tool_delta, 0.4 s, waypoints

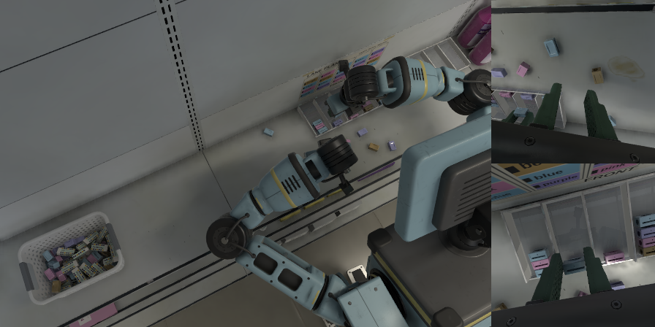R 281 1078 552, -8 99 15, 89 0 46, 28. L 220 1039 386, 4 95 31, -97 11 -20, 31. Base. Camera 2136, 1 94 34, 100 -1 0

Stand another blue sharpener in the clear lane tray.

R498501520500500500495 L500500500500500500500 B500500500
